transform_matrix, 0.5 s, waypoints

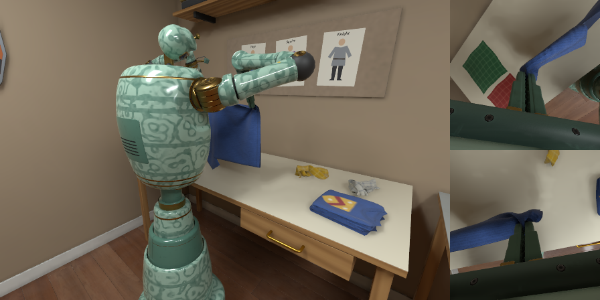R 368 -192 1228, 42 -1 -91, -1 -100 0, 3. L 367 167 1304, 42 -1 -91, -78 -51 -36, 3. Base. Camera -519 -789 1320, 72 63 -29, 65 -76 -1
right matrix: 0.909 -0.013 0.418 0.368 -0.011 -1.000 -0.007 -0.192 0.418 0.001 -0.909 1.228; gripper: 0.003
left matrix: 0.462 -0.781 0.421 0.367 -0.858 -0.514 -0.012 0.167 0.225 -0.356 -0.907 1.304; gripper: 0.003
base: 0.000 0.000 0.000

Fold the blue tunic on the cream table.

right matrix: 0.909 -0.014 0.417 0.368 -0.012 -1.000 -0.008 -0.192 0.417 0.002 -0.909 1.228; gripper: 0.001
left matrix: 0.462 -0.780 0.422 0.368 -0.858 -0.514 -0.010 0.167 0.225 -0.357 -0.906 1.304; gripper: 0.001
base: -0.068 0.000 -0.001
